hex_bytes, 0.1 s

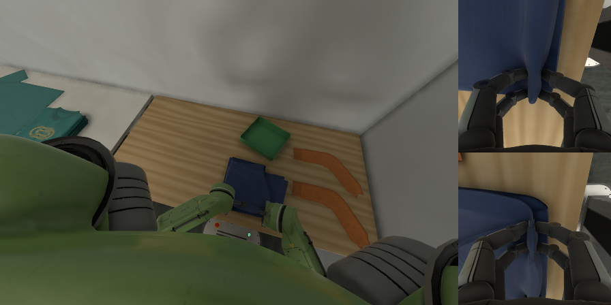R 176 737 87, 5 98 17, -25 18 -95, 5, tips 18 -14 142, 18 7 139, -18 9 140, -18 -15 142. L -17 737 148, 3 99 16, -26 17 -95, 16, tips 18 15 143, 18 -17 143, -18 -17 143, -18 12 142. Base. Camera 785, 0 88 48, 100 0 0

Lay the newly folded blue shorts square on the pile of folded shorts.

7F88287F47D07ED804FFF8007DD81B80083381D80083C8268007C28277FA8287F27E18017FD9ED8008287FF8007CD80E8007E37FB8008287FD800800800
